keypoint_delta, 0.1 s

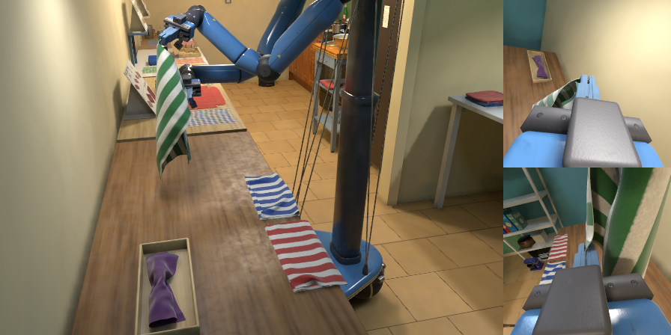R -228 398 1422, 14 19 -97, -99 0 -14, 5. L -288 189 1404, -40 23 -89, -89 -32 32, 2. Base. Camera 1540, -1 42 91, 100 2 0

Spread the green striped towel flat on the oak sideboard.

R503497502488501499497501501 L503495496493506506483507509 B500500500
